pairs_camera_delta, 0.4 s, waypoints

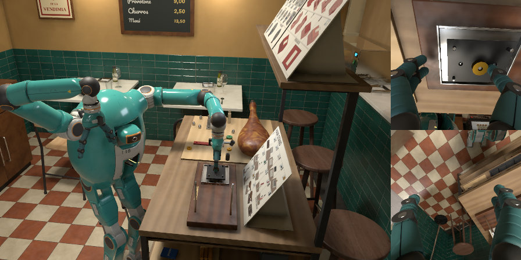R -373 63 1209, -1 91 42, 57 -34 75, 126, tips 0 -75 146, 12 74 147, -12 74 147. L 104 165 1572, -1 91 42, -10 42 -90, 105, tips 0 65 144, 12 -58 147, -12 -58 146. Base. Camera 1767, 1 -91 -42

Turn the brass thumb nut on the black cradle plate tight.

R: position x=+1 y=+0 z=+0 rotation rx=-0.1 ry=+0.1 rz=-0.1 | L: position x=-9 y=-3 z=+7 rotation rx=+0.1 ry=+0.7 rz=-1.2 grip=-15 thumb thumb_x=+0 thumb_y=-7 thumb_z=+1 index index_x=+0 index_y=+0 index_z=+0 middle middle_x=+0 middle_y=+1 middle_z=+0 | base forward=+0 left=+0 turn_left=+0.0
